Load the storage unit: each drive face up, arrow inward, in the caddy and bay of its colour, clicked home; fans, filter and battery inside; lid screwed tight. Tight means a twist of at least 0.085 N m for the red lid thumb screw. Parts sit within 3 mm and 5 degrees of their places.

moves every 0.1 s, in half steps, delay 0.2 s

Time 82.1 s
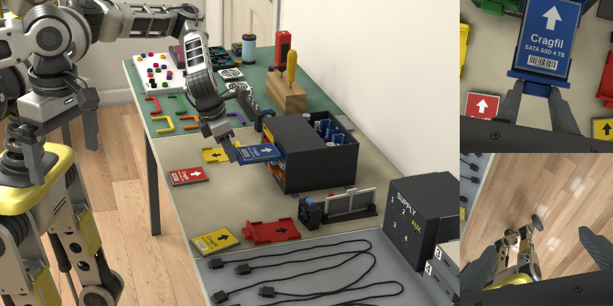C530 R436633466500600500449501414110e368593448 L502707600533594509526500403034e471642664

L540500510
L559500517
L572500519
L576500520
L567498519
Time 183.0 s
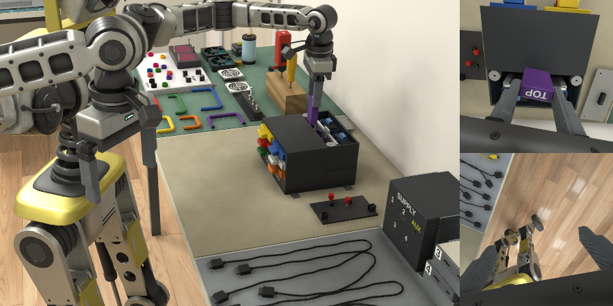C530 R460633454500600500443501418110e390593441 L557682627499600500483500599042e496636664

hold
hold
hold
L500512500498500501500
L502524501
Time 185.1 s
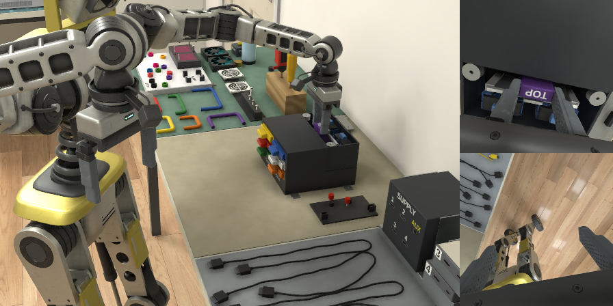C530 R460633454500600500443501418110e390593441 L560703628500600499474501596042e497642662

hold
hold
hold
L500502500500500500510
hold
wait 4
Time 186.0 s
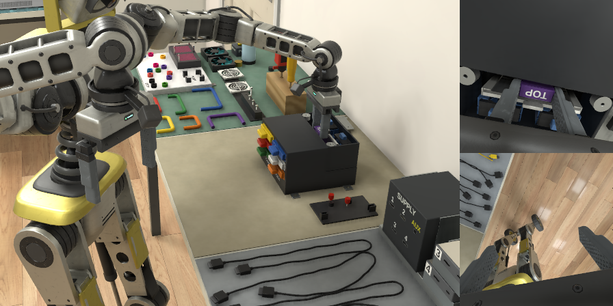C530 R460633454500600500443501418110e390593441 L560705628500600499473501596050e497643662

L500496500
L500476500
L502456508500500500496
L505454540501502496500
L506460573502502491497
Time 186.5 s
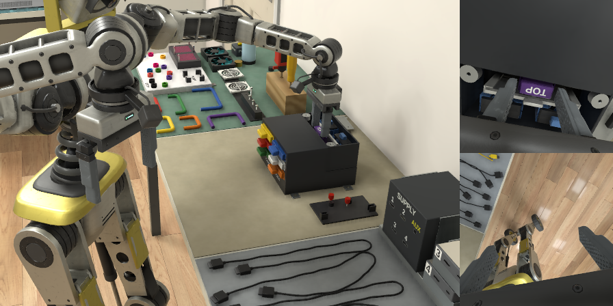C530 R460633454500600500443501418110e390593441 L560702628500600499474501596052e497643662

L508470595501502489500
L510482603503504489496
L511498605503504489500
L510514603503504489496
L508534597503504489500
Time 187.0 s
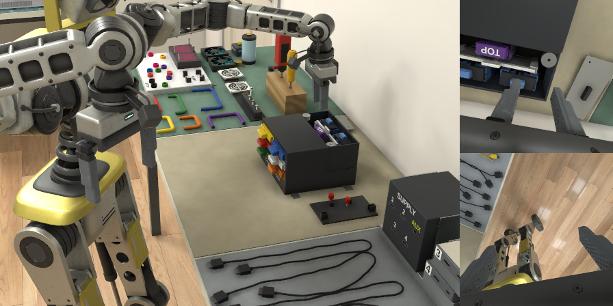C530 R460633454500600500443501418110e390593441 L562694650508600501476501597041e490637669

L509550591503502489497
L508560587505502488500
L509566583505504488497
L509570578503502489500
L511572568502502491500
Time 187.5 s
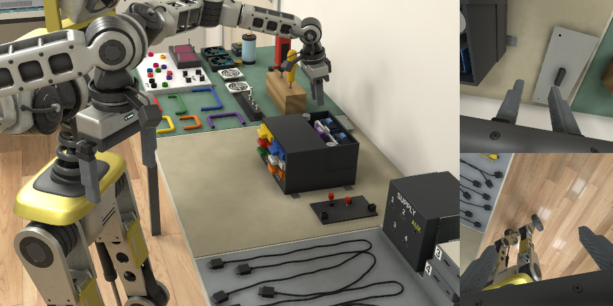C530 R460633454500600500443501418110e390593441 L565706676519598503479500598031e484636673

L510564545503502495500
L510552520
L507528504
L504508499
L500500500
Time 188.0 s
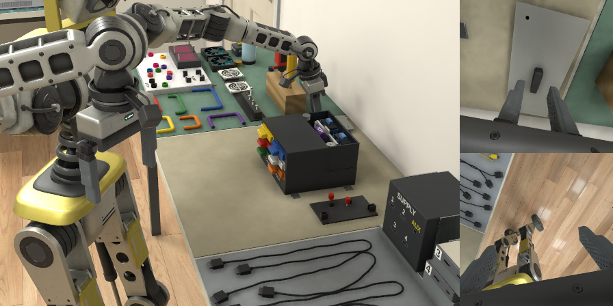C530 R460633454500600500443501418110e390593441 L567722688523597505481500598031e488644669

hold
L500502500
L504512501499500498500
L507524502
L509530502
L508528500
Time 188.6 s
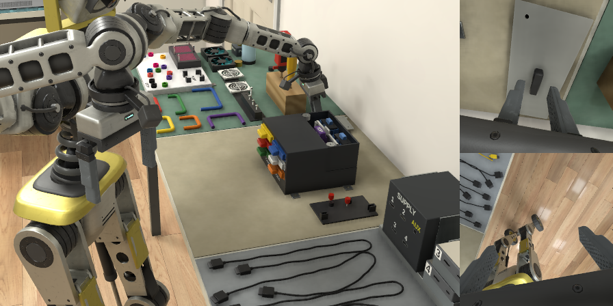C530 R460633454500600500443501418110e390593441 L568724689524597505481500598031e489645668

L506518498
L502510499
hold
L500502500
L500502500500498500469
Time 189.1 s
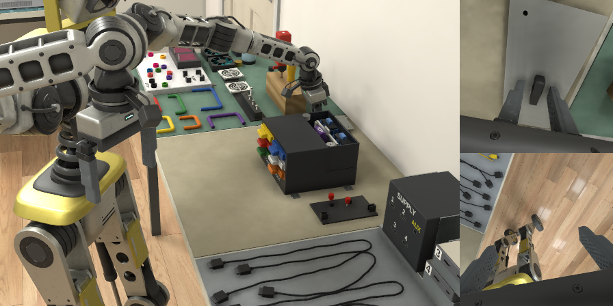C530 R460633454500600500443501418110e390593441 L569730689525597505481500598031e493650663

L500500500
hold
hold
hold
hold
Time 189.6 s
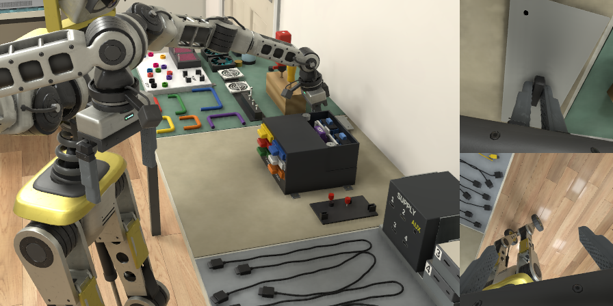C530 R460633454500600500443500418110e390593441 L569730689525597505480500598013e493650663

L500478500
L499454498500502500500
L499428488501510502500
L499414473501522504500
L498412455501536504500
L496418441502546506500
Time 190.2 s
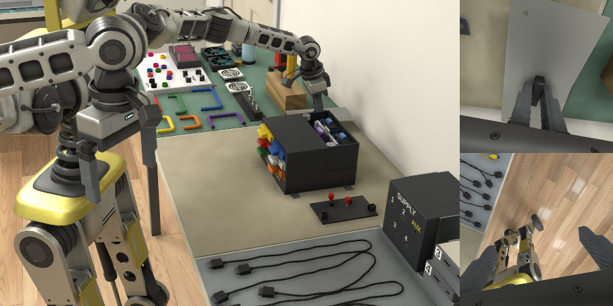C530 R460633454500600500443500418110e390593441 L569719687524597504485500599013e490645667

L496422435500552506500
L497424430499554504500
L497432424499558504500
L497444416499562504500
L497464407497566503500
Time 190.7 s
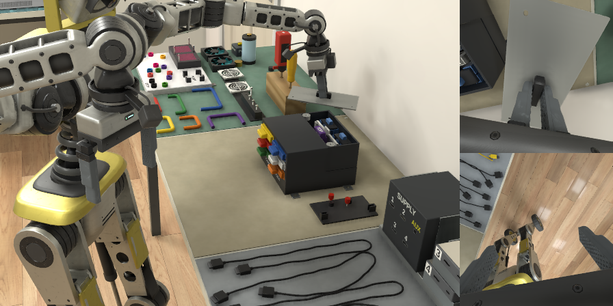C530 R460633454500600500443500418110e390593441 L568697670519598495531499595013e486636672

L495482402496568501500e516498489
L494492398493570498500
L494496398493568496500
L494502402493566496500
L495508414495558495500
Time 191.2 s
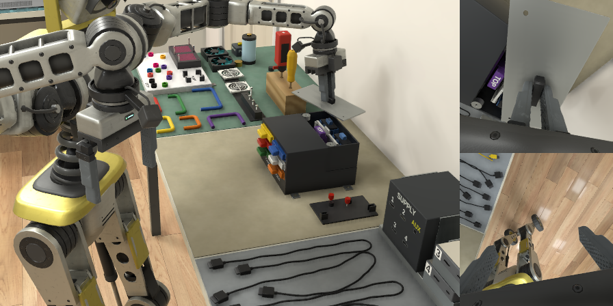C530 R460633454500600500443500418110e390593441 L567690644511598482582501558013e490635670

L498524447495536497500
L499538482498512499500
L500528500
hold
hold
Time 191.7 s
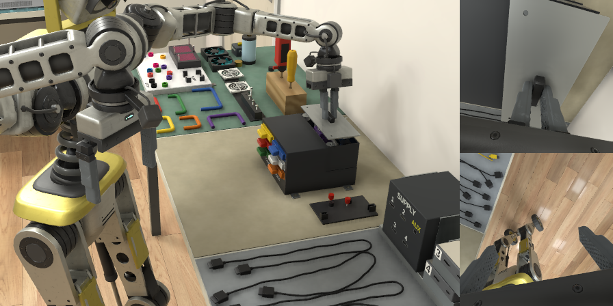C530 R460633454500600500443500418110e390593441 L566696629506597475596500527013e494639665

hold
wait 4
L500508500
L500518500
L500522500
L500518500
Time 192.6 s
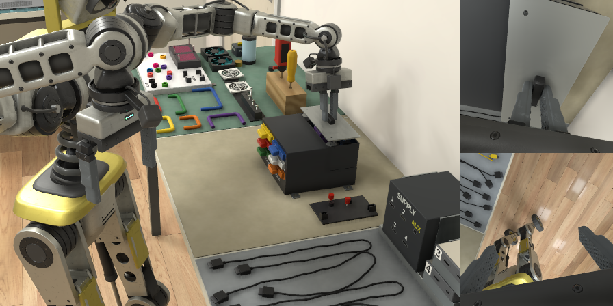C530 R460633454500600500443501418110e390593441 L566697629507597475596500527013e494639665

L500510500
hold
hold
hold
L500502500501500502511
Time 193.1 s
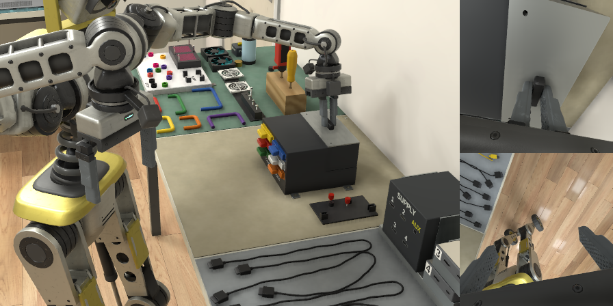C530 R460633454500600500443501418110e390593441 L566700629507597475596500527013e494641665

hold
hold
hold
L501498502
L500482500
L501464496500494500500
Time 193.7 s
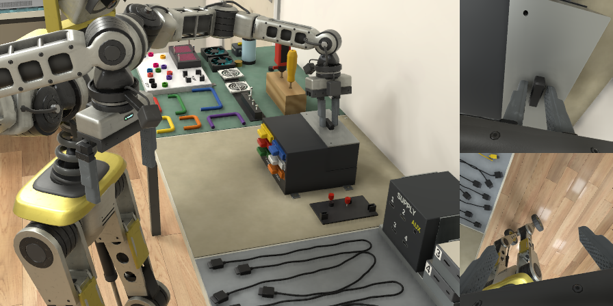C530 R460633454500600500443501418110e390593441 L566700629506597476596501527024e494641665

L506460469504474505500
L509468443506450513500
L514484423507436517500
L514496417507430517500
L514506417508426514500
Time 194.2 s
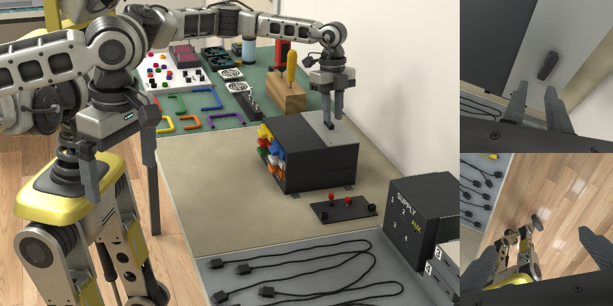C530 R460633454500600500443500418110e390593441 L568692619505598481583507556024e500640660

L513516420510424514500
L511530420510424512500
L512542422509426510500
L511556428508428508500
L510568433508430506500
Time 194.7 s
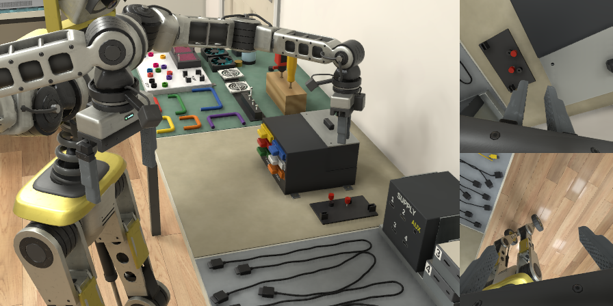C530 R460633454500600500443500418110e390593441 L571697599503600491533508594024e509644646

L511576441510436506500
L509576450507448504500
L504566470504468501500
L501550487502486499500
L501526498
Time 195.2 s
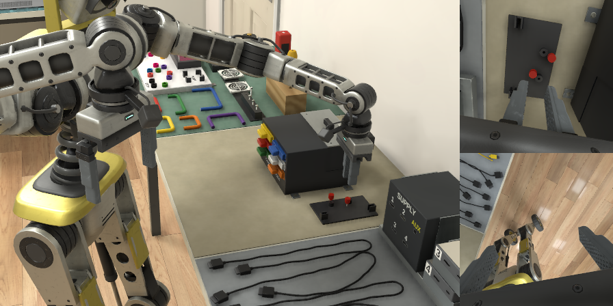C530 R460633454500600500443500418110e390593441 L574716583499600499477500597024e516651626

hold
L500500500499500498500
hold
hold
L500512500
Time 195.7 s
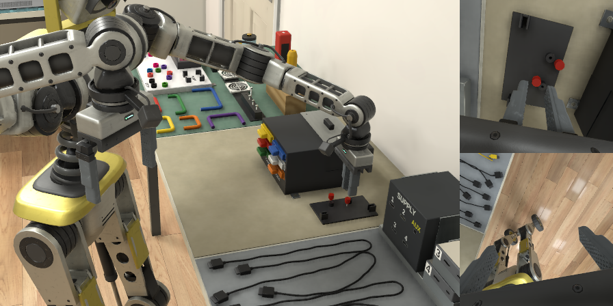C530 R460633454500600500443501418110e390593441 L574721582500600500473500596024e515654622

L500526500
L500530500501500502500
L500528500
L499520498
L500512500
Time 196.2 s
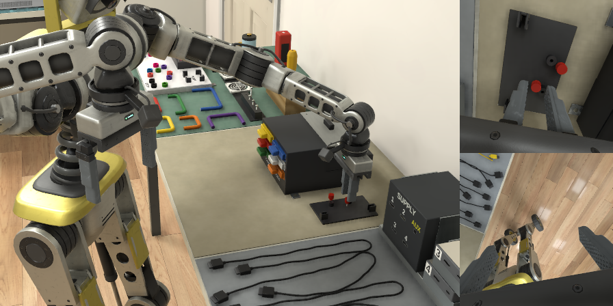C530 R460633454500600500443501418110e390593441 L574726582500600500473500596024e515656621

hold
L500502500
L499500498500500500476
hold
hold
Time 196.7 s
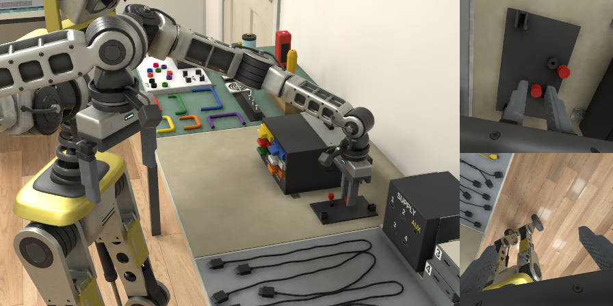C530 R460633454500600500443501418110e390593441 L574728582500600500473500596024e515657619

hold
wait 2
L501480502
L499458502500496500500
L495434512500474500500
L492422523500450500500
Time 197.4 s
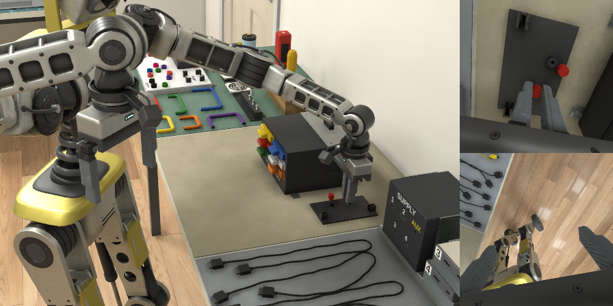C530 R460633454500600500443501418110e390593441 L574725582500600500473500596012e515656620

L487426537500426500500
L483440544498408501500
L482450549498400501500
L482452549501398502500
L482452549501398502500
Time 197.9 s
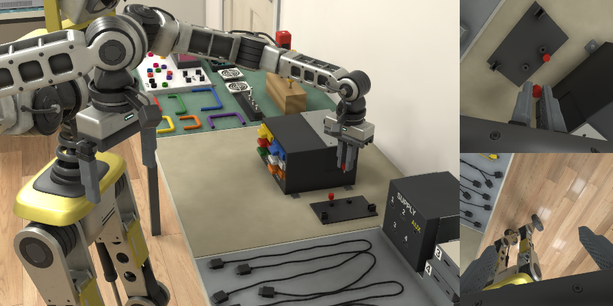C530 R460633454500600500443501418110e390593441 L571707591501600499422501562012e514650633

L482450549501398502500
L482452549498400501500
L483460544500406500500
L488490530501432502500
L494516516501462502500
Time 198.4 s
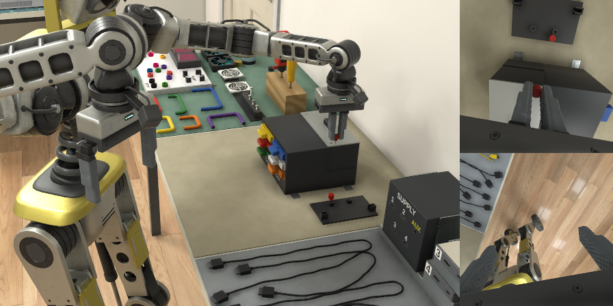C530 R460633454500600500443501418110e390593441 L566694604501600499404501473012e509647646

L500518506500484500500
hold
hold
hold
hold
hold
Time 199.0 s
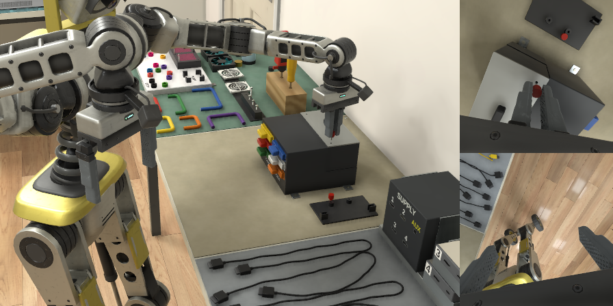C530 R460633454500600500443501418110e390593441 L565695607500600500414500450012e506648649

hold
hold
L498510501
L498518501
L498520501
L500516500
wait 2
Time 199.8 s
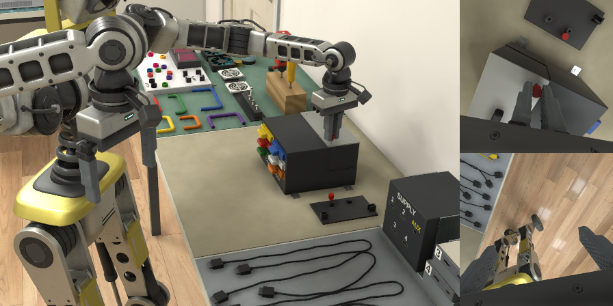C530 R460633454500600500443501418110e390593441 L565698607500600500414500450012e506649649

hold
L500502500500542500500
L500504500500584500500
L500504500500608500500
L500502500500616500500
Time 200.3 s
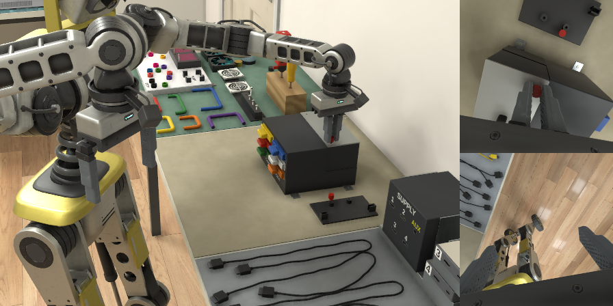C530 R460633454500600500443501418110e390593441 L565699607500600500405500469012e506649649

L500504500500620500500
L500504500500620500500
L498502501502620499500
L498502501500620500500
L498502501500620500500
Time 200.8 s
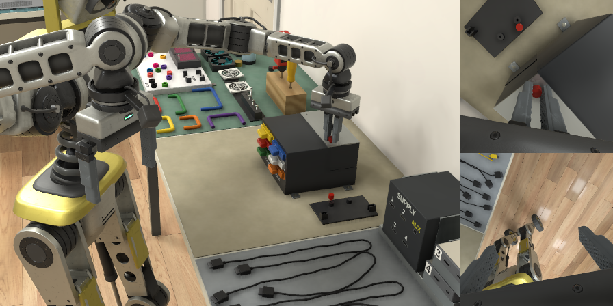C530 R460633454500600500443501418110e390593441 L565699607500600500428500569012e506647650

L500504500500620500500
L500502500500620500500
L498502501500620500500
L498502501500620500500
L498502501502620499500
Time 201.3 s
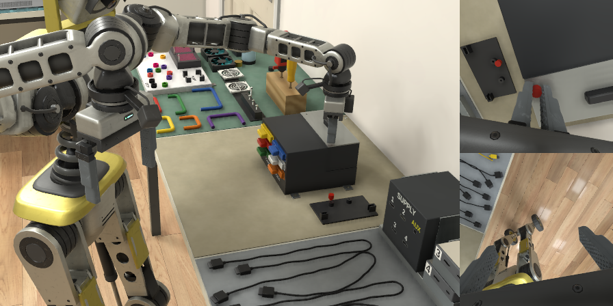C530 R460633454500600500443501418110e390593441 L565699607500600500531500595012e507645650

L500502500502620499500
L500502500500620500500
L500502500500620500500
L500502500500620500500
L500502500500620500500
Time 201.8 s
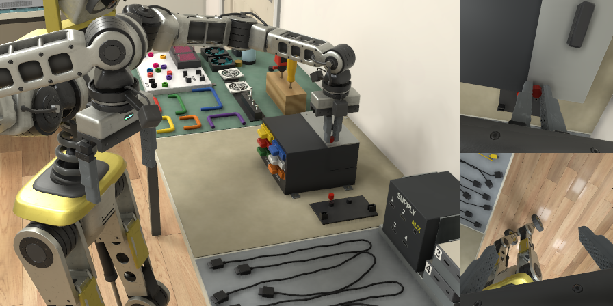C530 R460633454500600500443501418110e390593441 L565699607501600500599499513012e507644651

L500502500500620500500
L500502500500620500500
L500502500500620500500
L500502500500620500500
L500502500500618500500
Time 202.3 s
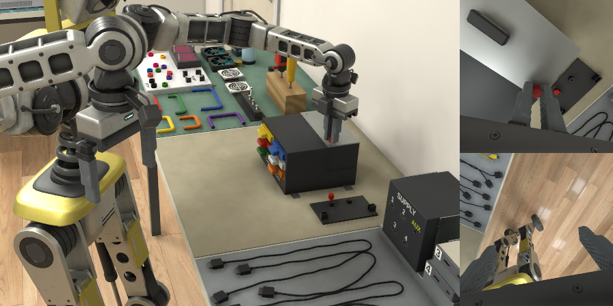C530 R460633454500600500443501418110e390593441 L565699607500600500554499416012e507642651

L500502500500612500500
L500502500500598500510
L500502500500560500509
L500502500499522498500
hold
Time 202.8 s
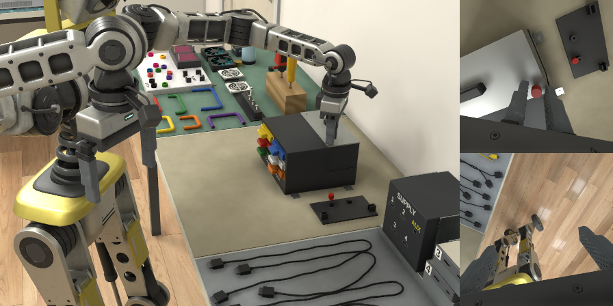C530 R460633454500600500443501418110e390593441 L564700607500600500460500408022e507641651

L500498500500492500500
L502498499500450500500
L502500499500406500500
L500500500500386500500e500496500
L500500500500382500500
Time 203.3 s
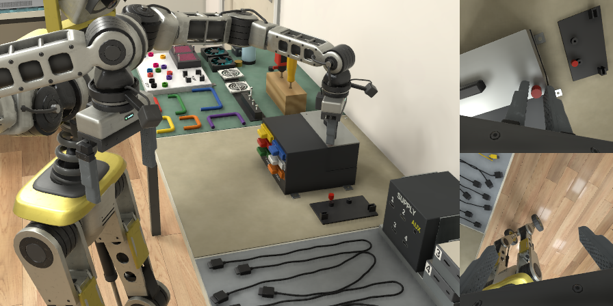C530 R460633454500600500443501418110e390593441 L565699607501600500480500402021e507641651

L500500500500380500500
L500502500498380501500
L500500500498380501500
L499500502500380500500
L500500500500380500500
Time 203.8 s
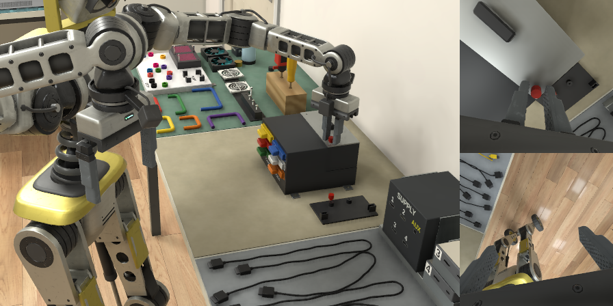C530 R460633454500600500443500418110e390593441 L565700607501600500579499438021e507642651

L500500500500380500500
L500500500500380500500
L500500500500380500500
L500500500500380500500
L500500500500380500500
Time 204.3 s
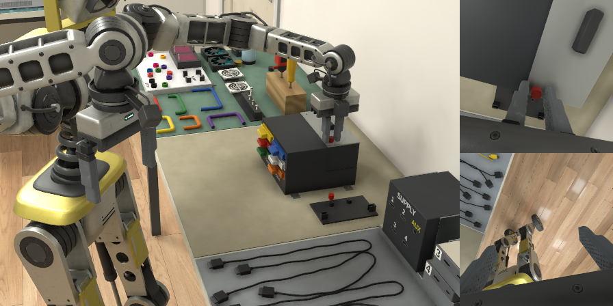C530 R460633454500600500443501418110e390593441 L565700607500600500590500544021e507643651

L499500498500380500500
L499500498500380500500
L500500500500380500500
L500500500500380500500
L500500500500380500500
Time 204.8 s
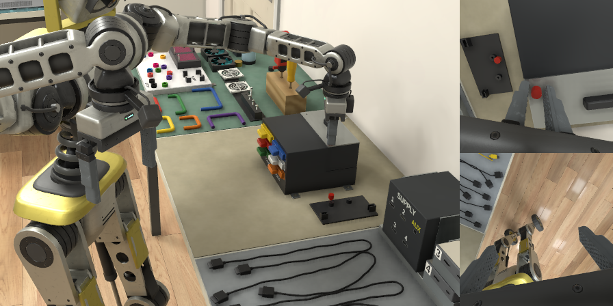C530 R460633454500600500443501418110e390593441 L564699607500600500499500600021e506645650

L500500500500380500500
L500500500500380500500
L500500500500380500500
L500500500500382500500
L500500500500382500500
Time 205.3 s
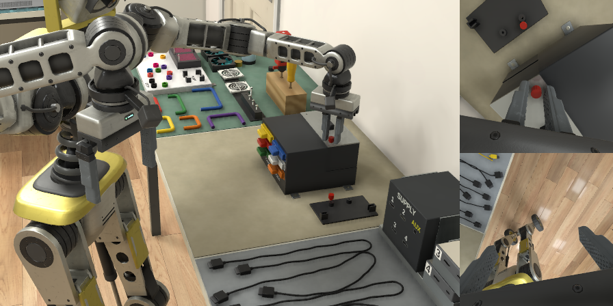C530 R460633454500600500443501418110e390593441 L565699607500600500409500542021e506647649

L500502500500382500500
L500500500500390500485
L500500500500430500500e500500500
hold
L500500500500496500500
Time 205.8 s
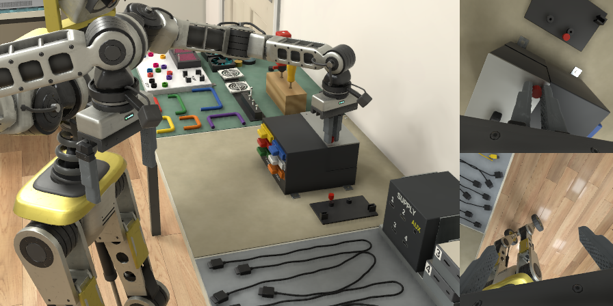C530 R460633454500600500443501418110e390593441 L565699607500600500418500443013e506650649

hold
hold
L500500500500550500500
L500500500500598500500
L500500500500616500500
L500500500500618500500
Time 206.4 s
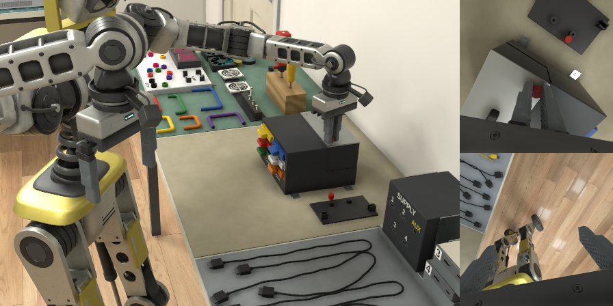C530 R460633454500600500443501418110e390593440 L565699607500600500413500451012e506649649

L500500500500620500500
L500500500500620500500
L500500500500620500500
L498500501500620500500
L498500501500620500500
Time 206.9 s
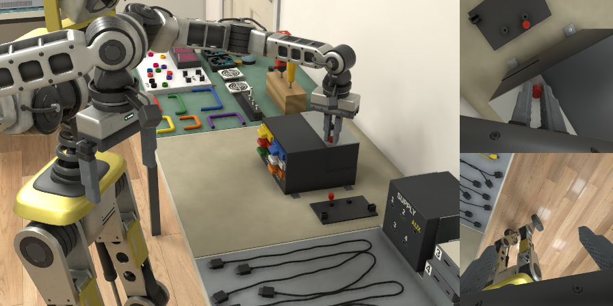C530 R460633454500600500443501418110e390593440 L565699607500600500417500556012e506647649

L498500501500620500500
L498500501500620500500
L498500501500620500500
L498500501500620500500
L498500501500620500500
